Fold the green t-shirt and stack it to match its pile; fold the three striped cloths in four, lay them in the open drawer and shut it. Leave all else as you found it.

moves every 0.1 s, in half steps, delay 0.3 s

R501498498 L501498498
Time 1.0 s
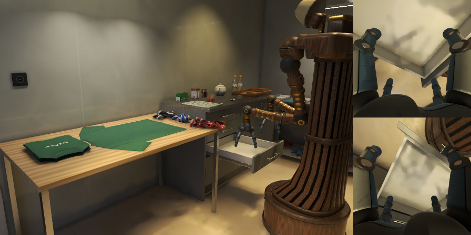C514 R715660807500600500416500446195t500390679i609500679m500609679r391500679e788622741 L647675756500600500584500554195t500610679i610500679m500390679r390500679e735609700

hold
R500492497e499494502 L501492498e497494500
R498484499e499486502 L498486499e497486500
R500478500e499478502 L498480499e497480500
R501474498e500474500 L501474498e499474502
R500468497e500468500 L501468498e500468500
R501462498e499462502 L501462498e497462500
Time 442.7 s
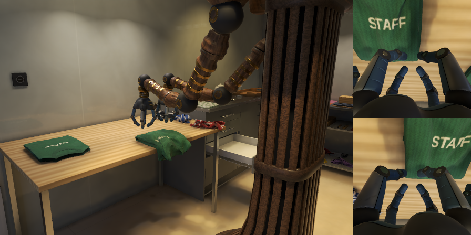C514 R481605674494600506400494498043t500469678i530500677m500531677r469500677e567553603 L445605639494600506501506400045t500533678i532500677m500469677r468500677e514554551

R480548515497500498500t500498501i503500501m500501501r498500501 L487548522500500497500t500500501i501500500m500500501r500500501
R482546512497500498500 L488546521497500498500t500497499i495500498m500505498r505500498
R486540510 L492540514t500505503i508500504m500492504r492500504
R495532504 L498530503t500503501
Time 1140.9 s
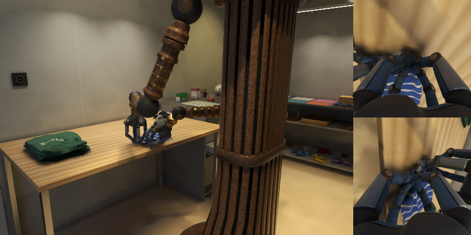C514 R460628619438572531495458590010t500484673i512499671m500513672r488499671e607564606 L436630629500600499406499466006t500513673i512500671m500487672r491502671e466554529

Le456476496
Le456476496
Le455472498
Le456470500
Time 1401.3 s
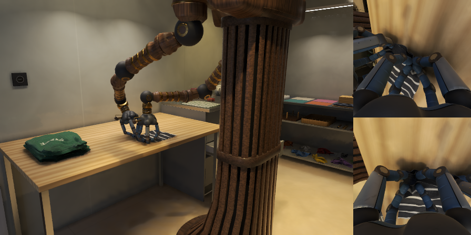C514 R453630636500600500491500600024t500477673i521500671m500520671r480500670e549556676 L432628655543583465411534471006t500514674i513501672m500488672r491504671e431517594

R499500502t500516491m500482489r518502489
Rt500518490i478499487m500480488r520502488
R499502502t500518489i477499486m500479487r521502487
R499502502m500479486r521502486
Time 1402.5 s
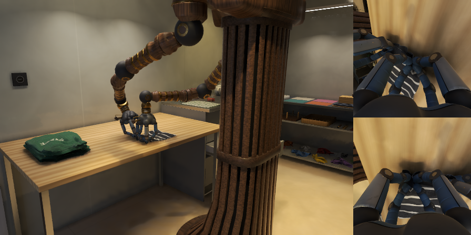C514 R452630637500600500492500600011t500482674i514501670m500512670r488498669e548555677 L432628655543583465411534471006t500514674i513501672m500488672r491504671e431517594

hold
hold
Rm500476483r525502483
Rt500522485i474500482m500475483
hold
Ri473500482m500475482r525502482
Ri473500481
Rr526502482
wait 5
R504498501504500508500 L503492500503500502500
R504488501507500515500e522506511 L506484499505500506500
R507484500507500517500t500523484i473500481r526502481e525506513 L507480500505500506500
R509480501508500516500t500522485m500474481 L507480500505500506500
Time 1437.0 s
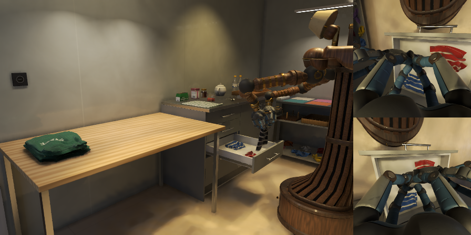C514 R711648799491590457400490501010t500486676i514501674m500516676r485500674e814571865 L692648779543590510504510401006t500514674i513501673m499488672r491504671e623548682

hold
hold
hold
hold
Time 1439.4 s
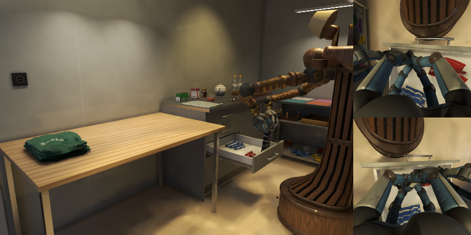C514 R716655794500586449400499499010t500486676i514501674m500516676r485500674e813576863 L697655774552586502502501400006t500514674i513501673m499488672r491504671e624554684

R484516518505500503500 L482516514502500504500
R484514518504502505500 L482516514502498504500
R486514517 L482516514502498504500e501504508
R487516518503502502500 L482516514504498505500e502504511
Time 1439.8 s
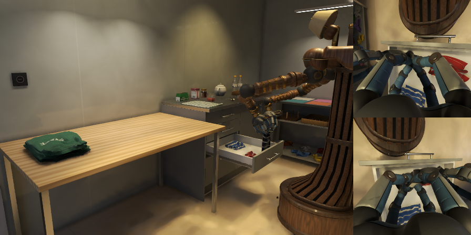C514 R714659795499587450400498499010t500486676i514501674m500516676r485500674e812576863 L695658776550586503502502400006t500514674i513501673m499488672r491504671e625556685

R486516520505500503500 L482516514e503506510
R484516518505500503500 L482516514502500504500e503508510
R484514518505502503500 L481516516504500505500e503508510
R486514517505502506500 L482516514505498506500e503506507
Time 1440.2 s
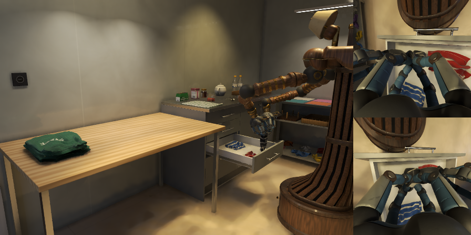C514 R711662799497587451400496500010t500486676i514501674m500516676r485500674e811578862 L692662779548587505503504400006t500514674i513501673m499488672r491504671e625557686

R486514517505502506500 L481514513505498506500e502506504
R487516518505502506500 L482514514505498506500e502506504
R484514518505502506500 L482516514507498507500e503506507
R484514518508502506500 L482516514507498507500
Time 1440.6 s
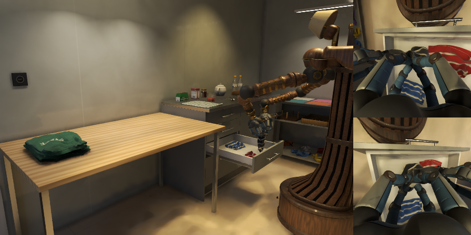C514 R707666803493589455400493500010t500486676i514501674m500516676r485500674e809578861 L688666783545589508503507400006t500514674i513501673m499488672r491504671e626559688

R486516520508502506500 L482516514505498506500
R487514518505502506500 L482516514505498506500
R486514517507502507500 L484516513505498506500
R484514518507502507500 L482516514505498506500
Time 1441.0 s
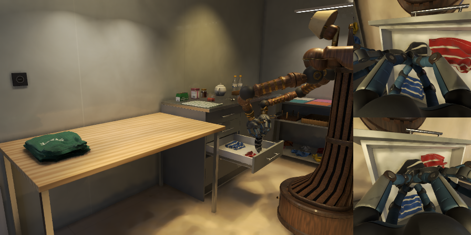C514 R703670807489591459401489501010t500486676i514501674m500516676r485500674e808580861 L684669787541590512504512401006t500514674i513501673m499488672r491504671e626560689

R486514520505502506500 L482514514507498507500
R487514518505502506500e494500498 L482514514506498509500
R488514516508502506500 L484514513504496508500
R492508511 L490508507
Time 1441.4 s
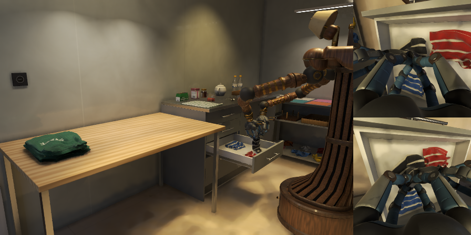C514 R699673811484591463401484502010t500486676i514501674m500516676r485500674e808581860 L680673791537591517504516401006t500514674i513501673m499488672r491504671e627562690

R499502504502500501500 L494502501502500501500
L497500498502500501500
hold
hold
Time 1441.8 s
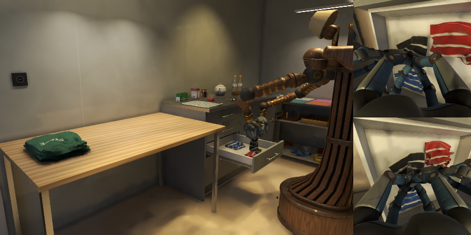C514 R696676813481592466402481502010t500486676i514501674m500516676r485500674e807581860 L677676794534592519505519402006t500514674i513501673m499488672r491504671e628563691

hold
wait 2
R499504504503500502500 L494502505500500503500
R496510509505500503500 L487506511504498505500e502502511
R494512513504502505500 L485510514504498505500e501502508
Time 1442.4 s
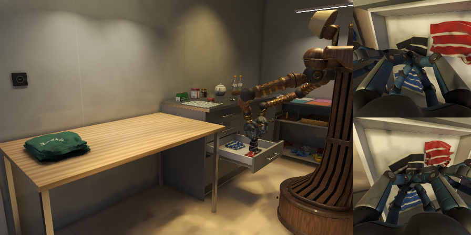C514 R696676813481592466402481502010t500486676i514501674m500516676r485500674e807581860 L677676794534592520505520402006t500514674i513501673m499488672r491504671e628563690

R494510513505502506500 L485510514504498505500e503504510
R494510513505500506500 L485508514505498506500e504508508
R494510513505500503500 L485508514505498506500e504506505
R494510513505502503500 L485508514505498506500e503504507
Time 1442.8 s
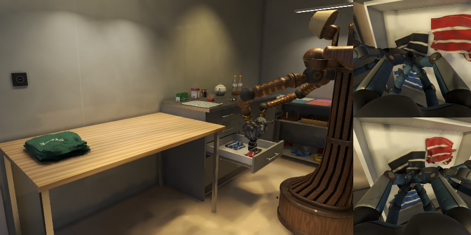C514 R694678815479592468402478502010t500486676i514501674m500516676r485500674e807582859 L675677796531592522505521402006t500514674i513501673m499488672r491504671e628563692

R494510513505502506500 L485508514505498506500
R495512511507502507500 L485510514505498506500
R495510511507502507500 L484508516505498506500
R496510509507502507500 L484508516507498507500
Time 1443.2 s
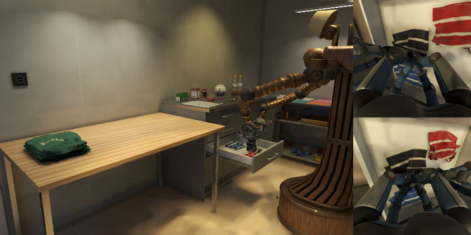C514 R692681818475593472403475502010t500486676i514501674m500516676r485500674e807583859 L671680800527593526505526404006t500514674i513501673m499488672r491504671e628564693

R496512509507502505500 L485508514507498507500
R494512508507502505500 L485508514507498507500
R493510510507502507500 L484508516507496507500
R496510509507502507500 L484510516507496507500e504508508
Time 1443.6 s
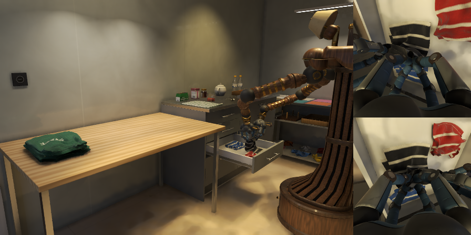C514 R690683820470592477405469502010t500486676i514501674m500516676r485500674e808585858 L668682804523593530505530405006t500514674i513501673m499488672r491504671e629566694

R497510508507502507500 L485508514505498506500e504506508
R498506506 L490504507504498505500e504504505
hold
hold
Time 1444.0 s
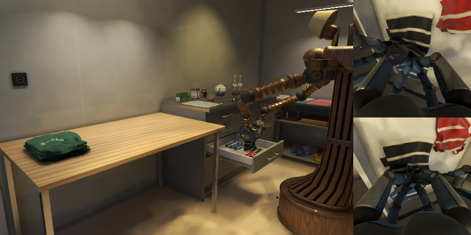C514 R688686822465592481406465502010t500486676i514501674m500516676r485500674e809587856 L665684808518592535504535406006t500514674i513501673m499488672r491504671e630568695

hold
R500506503502500501500 L498504499
R499512504 L500512497503498502500
R498514506503500502500 L501514496
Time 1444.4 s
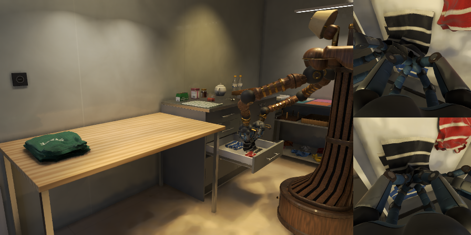C514 R687687823464592483407464502010t500486676i514501674m500516676r485500674e809588856 L665685809517592536505536407006t500514674i513501673m499488672r491504671e630568695

R497514508 L501514496502500504500
R497514508503500502500 L501514496
R497514505 L502514497502498501500
R499512502 L503512495
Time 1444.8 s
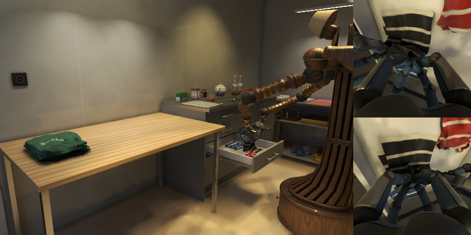C514 R686689824463591484407463502010t500486676i514501674m500516676r485500674e809589855 L665687808516591537505537407006t500514674i513501673m499488672r491504671e631570695

R503510500 L507512490
R505512496500500500500 L510512490
R504512498498500499500e491502499 L511512491498500499500
R504510498e490500500 L510512490
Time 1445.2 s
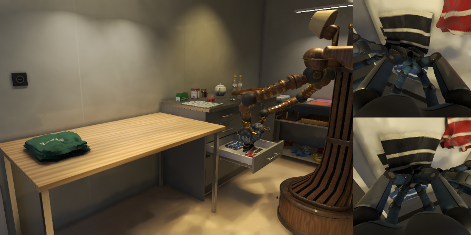C514 R685693825462591485408462501010t500486676i514501674m500516676r485500674e808591854 L665691808514591538505538408006t500514674i513501673m499488672r491504671e632573694

R504510498e491502499 L510514490
R503510495498500499500 L510512490498500499500
R502510497 L510512490
R504510498 L511512491e503504507
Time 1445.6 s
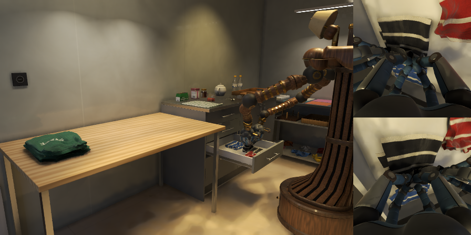C514 R686696825463591484407463502010t500486676i514501674m500516676r485500674e808591853 L667694806515591538505537407006t500514674i513501673m499488672r491504671e633575693

R504510498500500497500 L511512491498500499500e503502510
R502510497498498496500 L511510491497502498500
R502510497495498497500 L510512490496502495500
R502508497495500497500 L510512490496502495500
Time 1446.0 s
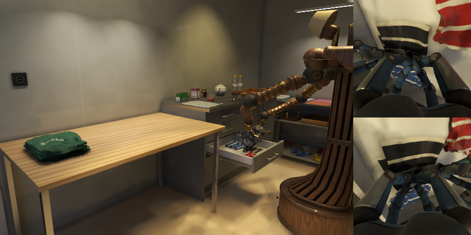C514 R687698824464592483407464502010t500486676i514501674m500516676r485500674e807593853 L670697804516592537505537407006t500514674i513501673m499488672r491504671e634576693

R502508497496500495500 L511510491495502497500
R503510495496498495500 L511510491495500497500
R503510495495498497500 L510512490496500495500
R505508496495498497500 L510512490496502495500
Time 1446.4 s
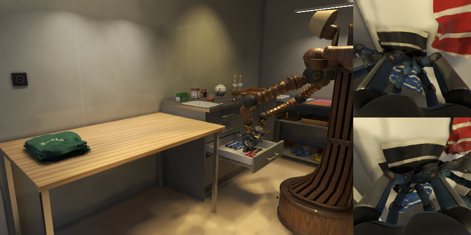C514 R687701823466592480406466503010t500486676i514501674m500516676r485500674e805593852 L671700802519592534505534406006t500514674i513501673m499488672r491504671e634577694

R505508496496498495500 L511510491495502497500
R505508496 L510508490496502495500
R503508495501500496500 L510508490
R503508495501500496500 L510508490500500497500
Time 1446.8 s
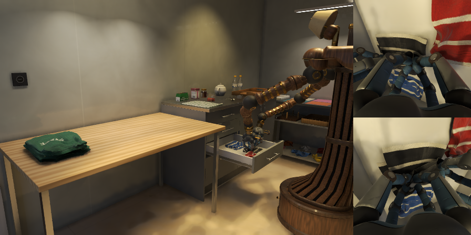C514 R688703822470593476405470502010t500486676i514501674m500516676r485500674e803593851 L674703800523592531505530405006t500514674i513501673m499488672r491504671e635578695

R503506495501500496500 L510508490501500496500
R506506495501500496500 L510508490501500496500
R505506496500500497500 L510508490500500497500
R504504498500500497500 L506504492500500497500
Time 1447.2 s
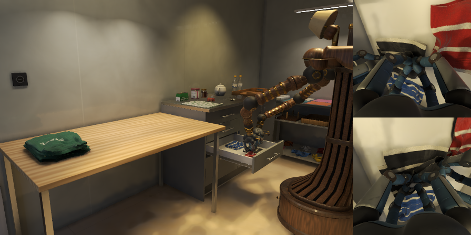C514 R689706821474593476404473502010t500486676i514501674m500516676r485500674e800594851 L676705798526592529506529404006t500514674i513501673m499488672r491504671e636580695

hold
L500500497
hold
hold
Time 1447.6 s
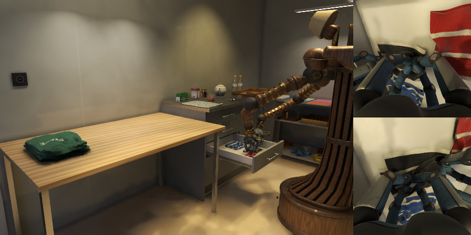C514 R689707820476594476403476502010t500486676i514501674m500516676r485500674e799594850 L678707797528591530506529405006t500514674i513501673m499488672r491504671e637582694

R500498500509500491500 L499500494509502491500
R498500499517500483500 L499500492517502483500e509530453
R498502496522500479500e430476499 L496500492522500479500
R498504499523500477500 L497500493522500479500
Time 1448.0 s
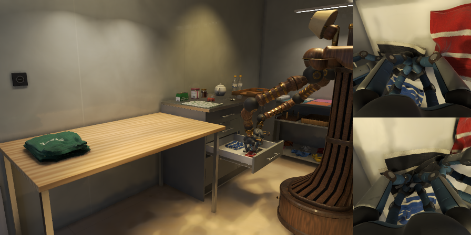C514 R690707821477594476403477502010t500486676i514501674m500516676r485500674e799594850 L678707797530591530506530405006t500514674i513501673m499488672r491504671e637582694

R498504499522500479500 L497500493522500479500
R498502499521500481500 L499500494521500481500
R500500500514500488500 L499498494514498488500
hold
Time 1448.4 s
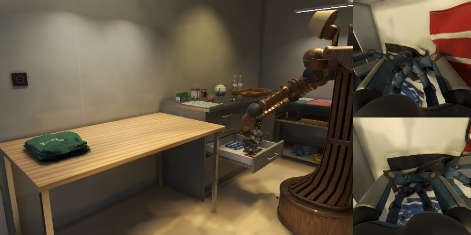C514 R689708820493599492400493499010t500486676i514501674m500516676r485500674e786589850 L678707796543579543511543410006t500514674i513501673m499488672r491504671e640590681

hold
hold
Rt500524483i470499477m500465473r531500476 L501498498
Rt500519488i476499484m500472480r525500483
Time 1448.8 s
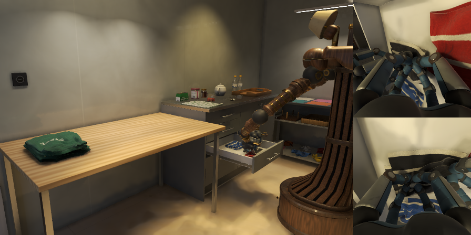C514 R689708820500600500400500498010t500486676i514501674m500516676r485500674e777588847 L678707796548572550516549414006t500514674i513501673m499488672r491504671e647600673

R503500502t500516490i480499487m500475484r521500486
R506500502t500512493i485500491m500481488r516500490
R509500501t500501498i497500499m500495497r503500498
R509500501t500491502i509500504m500507502r492500504
R509500501i509500505m500508503r492500505
R509500501t500487503i514500504m499513503r486501504
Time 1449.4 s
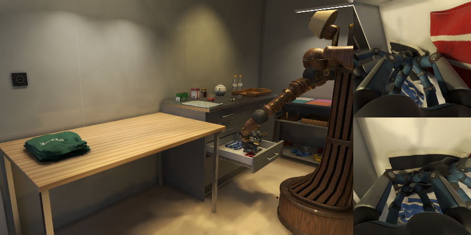C514 R689708820500600500400500498011t500485676i514500674m500516676r485500675e777588847 L678707796548572550516549414006t500514674i513501673m499488672r491504671e647600673

R508498499t500495502i508500503m499509503r493501502
R508498496t500493500i508500500m499508500r493500500
R507498497t500499500i501500500m500501500r498500500
R508498499t500495499i505500499m500504499r495500499
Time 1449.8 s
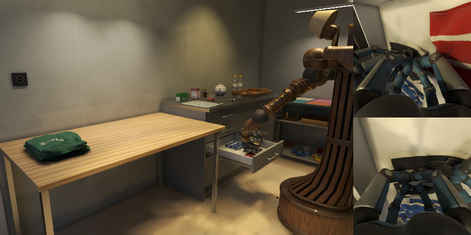C514 R691709821500600500400500499028t500476678i524500679m501524679r477500679e779588848 L678707796548572550516549414006t500514674i513501673m499488672r491504671e647600673

R510498500t500498500i502500500m500501500r498500500
R508498499t500494500i506500500m500506500r494500500
R507498500t500498500i502500500m500503500r497500500
R507498500t500494500i506500500m500507500r493500500
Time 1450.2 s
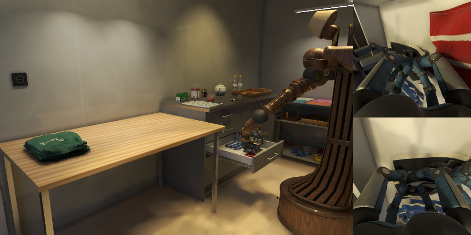C514 R692708821500600500400500499039t500471679i529500679m500530679r471500679e780588849 L678707796548572550516549414006t500514674i513501673m499488672r491504671e647600673

R508498499t500498500i502500500m500502500r498500500
R508498499t500493500i507500500m500507500r493500500
R508498499t500498500i503500500m500502500r498500500e499496502
R507498500t500493500i507500500m500507500r493500500
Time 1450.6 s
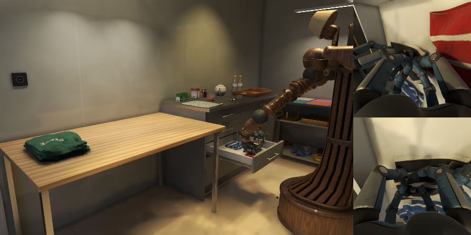C514 R694708821500600500400500499049t500466679i534500679m500535679r466500679e781588849 L678707796548572550516549414006t500514674i513501673m499488672r491504671e647600673

R507498500t500498500i502500500m500502500r498500500
R507498500t500493500i507500500m500507500r493500500
R507498500t500498500i502500500m500502500r497500500
R508498499t500494500i507500500m500507500r493500500
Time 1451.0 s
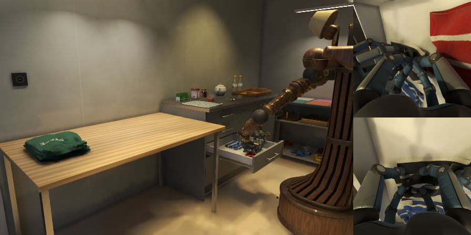C514 R695708820500600500400500499060t500460679i540500679m500540679r461500679e782587850 L678707796548572550516549414006t500514674i513501673m499488672r491504671e648600673

R508498499t500498500i502500500m500502500r498500500
R507498500t500494500i507500500m500507500r493500500
R507498500
Rt500496500
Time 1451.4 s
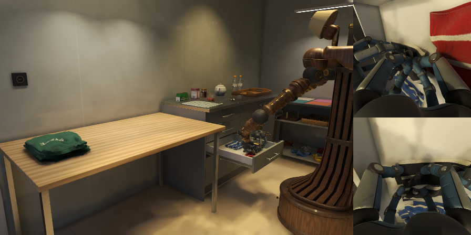C514 R697708820500600500400500499070t500455679i545500679m500545679r455500679e783587850 L678707796548572550516549414006t500514674i513501673m499488672r491504671e648600673

R503500500
hold
hold
hold
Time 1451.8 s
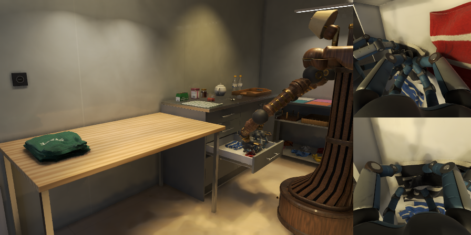C514 R698708820500600500400500499082t500449679i551500679m500551679r449500679e784587851 L678707796548572550516549414006t500514674i513501673m499488672r491504671e648600673

hold
hold
R500498500
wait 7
R501490498
R501484498
R500482500
R500482500
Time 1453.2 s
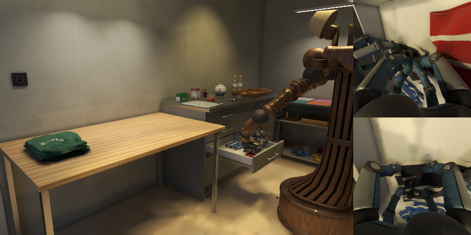C514 R698708820500600500400500499084t500448679i551500679m500552679r448500679e784587851 L678707796548572550516549414006t500514674i513501673m499488672r491504671e648600673

R500482500
R498482499t500503500i497500500m500497500r503500500
R493488495t500505500i495500500m500495500r505500500
R487494494t500507500i492500500m500492500r507500500
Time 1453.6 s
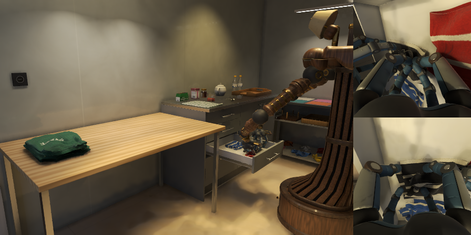C514 R698705820500600500400500499084t500448679i551500679m500552679r448500679e785586852 L678707796548572550516549414006t500514674i513501673m499488672r491504671e648600673

R486498492i495500500m500495500r505500500e479498495
R486498492t500507500i493500500m500493500r507500500
R487498494t500510500i490500500m500490500r510500500
R487498494t500504499i494500498m500494498r505500498
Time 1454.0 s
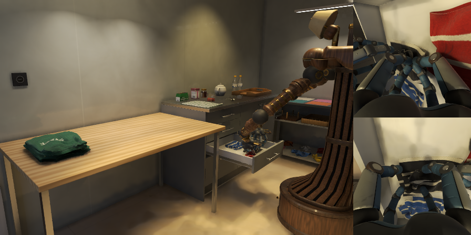C514 R696702820500600500400500499075t500453679i547500679m500547679r452500679e784585852 L678707796548572550516549414006t500514674i513501673m499488672r491504671e648600673

R486498492t500514495i479500492m500479492r520500492
R485498494t500503500i497500500m500497500r503500500
R492504497t500507501i495500502m500495502r506500502
R498512499t500499503i503500504m500503504r496500504
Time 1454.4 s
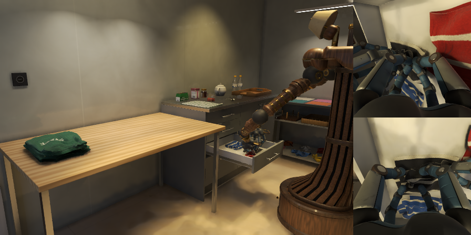C514 R693702818500600500400500499056t500462679i538500679m500538679r461500679e780585851 L678707796548572550516549414006t500514674i513501673m499488672r491504671e647600672

R501514498t500503501i498500501m500498501r501500501
R503514500t500503499i495500498m500495498r504500498
R502514501t500515493i479500490m500479490r521500490
R500514500t500501501i499500501m500499501r501500501
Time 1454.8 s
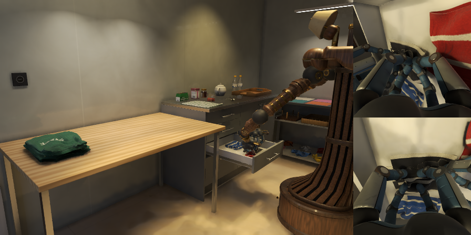C514 R690703818500600500400500499043t500469678i531500679m500531679r468500678e778586849 L678707796548572550516549414006t500514674i513501673m499488672r491504671e647600672

R501508498t500499501i501500501m500501501r498500501
Rt500502500i498500500m500497500r502500500
Rt500510496i487500494m500487494r512500495
Rt500507497i491500496m500491496r509500496
